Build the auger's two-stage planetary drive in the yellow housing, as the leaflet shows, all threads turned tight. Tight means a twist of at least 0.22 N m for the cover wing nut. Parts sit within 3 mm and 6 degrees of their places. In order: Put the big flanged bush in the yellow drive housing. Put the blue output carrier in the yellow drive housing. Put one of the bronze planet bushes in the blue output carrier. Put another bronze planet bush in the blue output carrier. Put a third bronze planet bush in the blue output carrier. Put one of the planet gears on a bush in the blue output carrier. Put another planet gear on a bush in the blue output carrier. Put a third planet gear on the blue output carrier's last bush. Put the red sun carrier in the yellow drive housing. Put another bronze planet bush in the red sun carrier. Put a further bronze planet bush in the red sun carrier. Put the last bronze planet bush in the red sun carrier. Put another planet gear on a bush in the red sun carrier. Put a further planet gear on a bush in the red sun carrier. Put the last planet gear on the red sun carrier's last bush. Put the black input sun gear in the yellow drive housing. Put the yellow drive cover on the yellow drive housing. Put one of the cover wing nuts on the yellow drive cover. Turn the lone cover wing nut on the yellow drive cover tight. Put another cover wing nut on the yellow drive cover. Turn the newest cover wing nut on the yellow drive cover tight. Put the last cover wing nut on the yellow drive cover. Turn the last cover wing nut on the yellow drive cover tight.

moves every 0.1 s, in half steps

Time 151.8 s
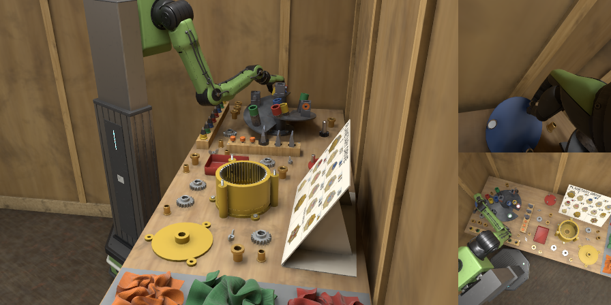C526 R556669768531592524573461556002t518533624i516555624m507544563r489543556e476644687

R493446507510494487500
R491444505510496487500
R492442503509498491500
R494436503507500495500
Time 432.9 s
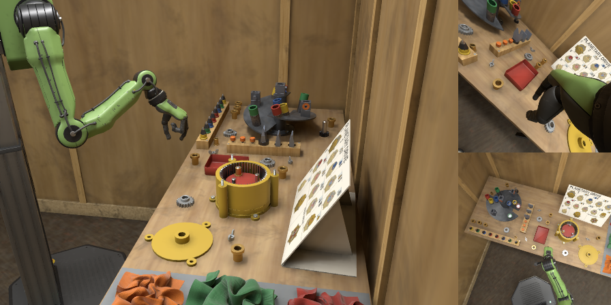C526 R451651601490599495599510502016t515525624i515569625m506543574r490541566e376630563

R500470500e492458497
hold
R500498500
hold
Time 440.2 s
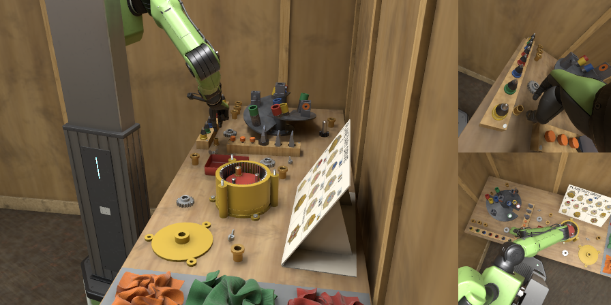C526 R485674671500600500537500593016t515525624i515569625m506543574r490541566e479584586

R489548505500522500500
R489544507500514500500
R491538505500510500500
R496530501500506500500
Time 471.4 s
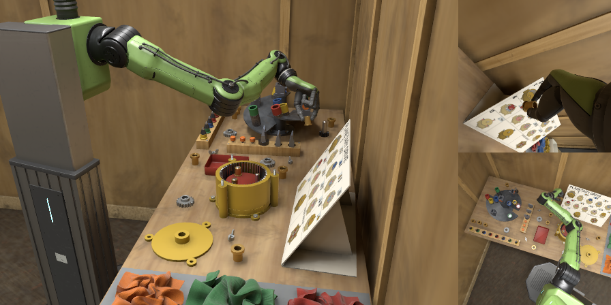C526 R561631580497579439595483473007t515531624i516560625m507545563r490543556e495605557

B426501479
B427502479
B429502478
B431502479
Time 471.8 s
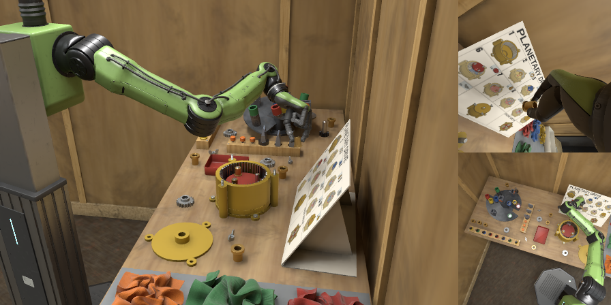C526 R547630539493579439593483467007t515531624i516560625m507545563r490543556e480605521

B434501482
R499498504 B437501482
B441501483
B445501482
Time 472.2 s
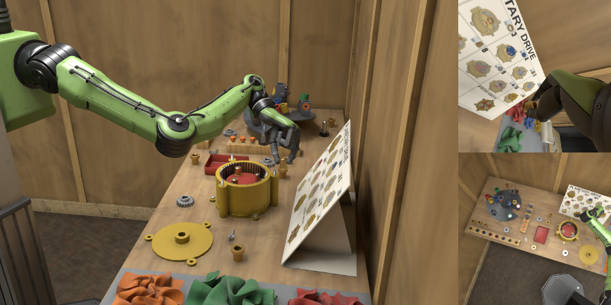C526 R533630506490579440591483462007t515531624i516560625m507545563r490543556e465605491

B450501485
B454501486
B459501488
R500500502 B464501490
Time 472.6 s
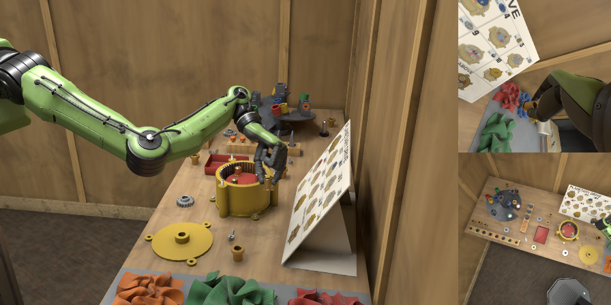C526 R522630480487579440589483458007t515531624i516560625m507545563r490543556e453605469

B470500492
B475500494
B481500494
B486500494
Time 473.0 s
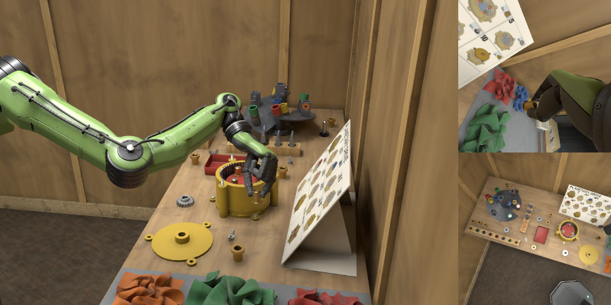C526 R515630468486579441588483456007t515531624i516560625m507545563r490543556e446605458

B492500496
hold
hold
hold
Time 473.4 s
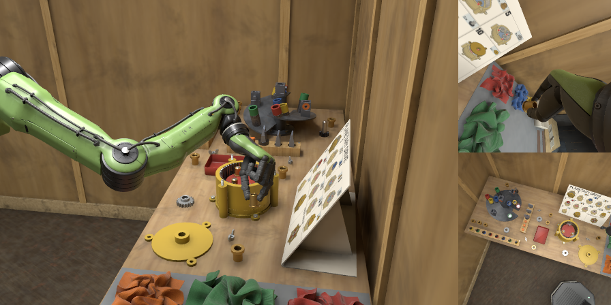C526 R514630465485579441588483456007t515531624i516560625m507545563r490543556e445605456

hold
hold
R501506510502496502500 B500500500
R505516523505490507500
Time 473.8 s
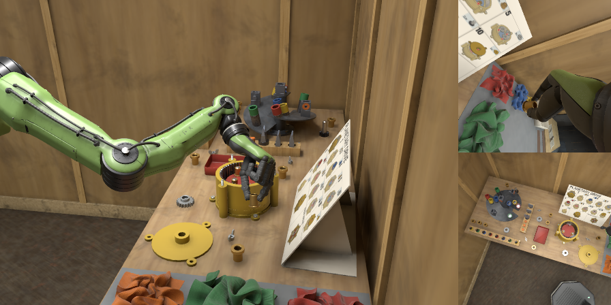C526 R514631466486579441588483456007t515531624i516560625m507545563r490543556e445605456

R511528540509482511500
R513538552510478513500
R514542564512472514500
R513542570512470514500
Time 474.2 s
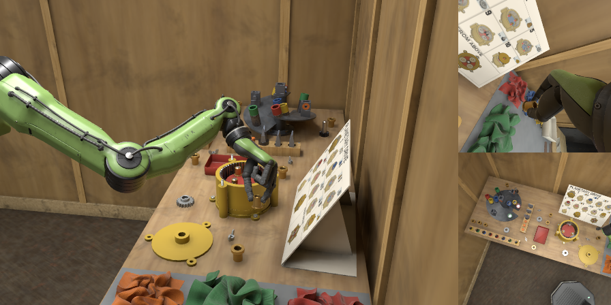C526 R517638476487582444595495470007t515531624i516560625m507545563r490543556e444610462

R514538578513468512500
R514536582511468511500
R511532586511468509500
R509530588511468507500
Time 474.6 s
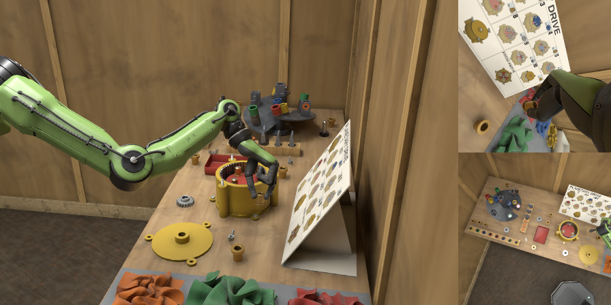C526 R519646493492585448600505493007t515531624i516560625m507545563r490543556e443615472

R508526592511466505500
R508522596509466505500
R505516599510466503500
R503512601510466501500
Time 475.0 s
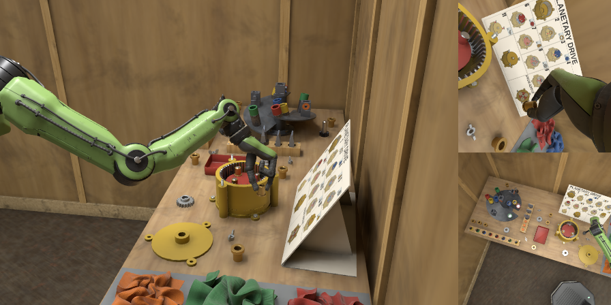C526 R521651513501589454598509518007t515531624i516560625m507545563r490543556e442619484

R501508603510466499500
R499504603510466499500
R497500604508466497500
R495496602508468497500
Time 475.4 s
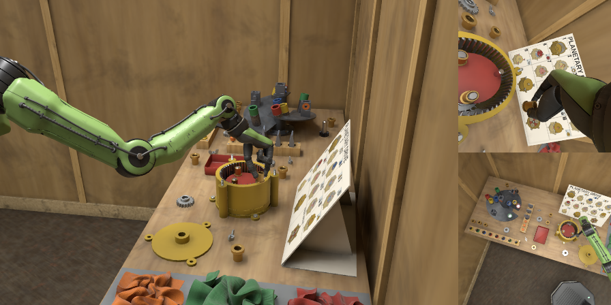C526 R521652535512592461590506542007t515531624i516560625m507545563r490543556e440620495

R494492596509470495500
R493490586507474495500
R494492566505480495500
R494494546504488497500
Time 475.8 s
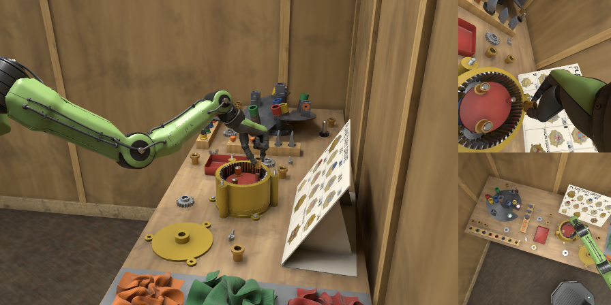C526 R520651553521593469581501559007t515531624i516560625m507545563r490543556e438620505

R497496524502494498500
Rt501511497i501492498
hold
hold
